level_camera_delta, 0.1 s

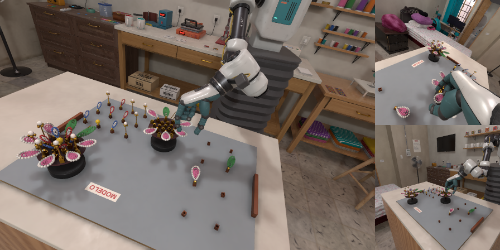R 59 339 430, -3 96 -27, -100 -2 3, 22, tips 15 21 125, 16 72 126, 6 44 74, -10 41 66, -21 39 60. Base. Camera 475, 10 60 79, 99 -16 0

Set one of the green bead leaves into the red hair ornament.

R525525458489503501500t500500500i500500500m500500499r500500499l501500499 B500500500
